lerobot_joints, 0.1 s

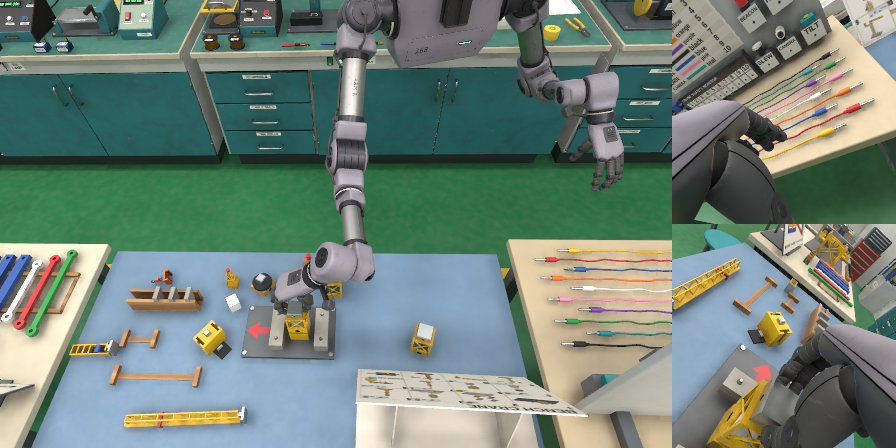R joints 37 16 50 -25 -92 96, 541 -531 869, 0 -1 -100, -27 -96 1, 34, tips 15 22 124, 23 70 125, 5 70 125, -12 43 56, -28 40 51. L joints -11 28 138 19 -87 20, 396 329 968, 0 0 -100, -100 0 0, 96, tips 15 12 123, 26 -105 124, 5 -106 125, -16 -106 122, -40 -102 103. Torso joints 494. Base. Camera 1028 -508 1802, -61 12 -79, 24 97 -4
{"right_j1.pos": 36.5, "right_j2.pos": 15.6, "right_j3.pos": 49.8, "right_j4.pos": -24.9, "right_j5.pos": -91.6, "right_j6.pos": 96.3, "right_grip.pos": 35, "right_thumb_x.pos": 14.7, "right_thumb_y.pos": 21.7, "right_thumb_z.pos": 124.2, "right_index_x.pos": 22.6, "right_index_y.pos": 70.4, "right_index_z.pos": 125.3, "right_middle_x.pos": 5.0, "right_middle_y.pos": 70.4, "right_middle_z.pos": 125.1, "right_ring_x.pos": -11.8, "right_ring_y.pos": 42.6, "right_ring_z.pos": 55.8, "right_little_x.pos": -27.8, "right_little_y.pos": 40.3, "right_little_z.pos": 50.7, "left_j1.pos": -10.7, "left_j2.pos": 27.9, "left_j3.pos": 137.8, "left_j4.pos": 18.7, "left_j5.pos": -86.6, "left_j6.pos": 20.2, "left_grip.pos": 100, "left_thumb_x.pos": 15.1, "left_thumb_y.pos": 12.0, "left_thumb_z.pos": 123.1, "left_index_x.pos": 25.9, "left_index_y.pos": -105.5, "left_index_z.pos": 124.4, "left_middle_x.pos": 5.0, "left_middle_y.pos": -106.2, "left_middle_z.pos": 125.3, "left_ring_x.pos": -16.1, "left_ring_y.pos": -106.3, "left_ring_z.pos": 121.7, "left_little_x.pos": -39.7, "left_little_y.pos": -102.1, "left_little_z.pos": 103.2, "t1.pos": 494.3, "forward.pos": 0.0, "left.pos": 0.0, "turn_left.pos": 0.0}

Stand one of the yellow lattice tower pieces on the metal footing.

{"right_j1.pos": 36.6, "right_j2.pos": 15.4, "right_j3.pos": 48.6, "right_j4.pos": -25.0, "right_j5.pos": -90.6, "right_j6.pos": 96.8, "right_grip.pos": 19, "right_thumb_x.pos": 16.8, "right_thumb_y.pos": 44.9, "right_thumb_z.pos": 117.6, "right_index_x.pos": 21.6, "right_index_y.pos": 58.5, "right_index_z.pos": 122.4, "right_middle_x.pos": 5.0, "right_middle_y.pos": 58.5, "right_middle_z.pos": 121.1, "right_ring_x.pos": -11.6, "right_ring_y.pos": 42.7, "right_ring_z.pos": 55.8, "right_little_x.pos": -27.5, "right_little_y.pos": 40.0, "right_little_z.pos": 50.9, "left_j1.pos": -10.6, "left_j2.pos": 27.9, "left_j3.pos": 137.7, "left_j4.pos": 18.6, "left_j5.pos": -86.6, "left_j6.pos": 20.2, "left_grip.pos": 100, "left_thumb_x.pos": 15.0, "left_thumb_y.pos": 12.0, "left_thumb_z.pos": 123.1, "left_index_x.pos": 25.9, "left_index_y.pos": -105.4, "left_index_z.pos": 124.4, "left_middle_x.pos": 5.0, "left_middle_y.pos": -106.2, "left_middle_z.pos": 125.3, "left_ring_x.pos": -16.1, "left_ring_y.pos": -106.3, "left_ring_z.pos": 121.7, "left_little_x.pos": -39.7, "left_little_y.pos": -102.0, "left_little_z.pos": 103.2, "t1.pos": 494.3, "forward.pos": 0.0, "left.pos": -0.1, "turn_left.pos": 0.0}
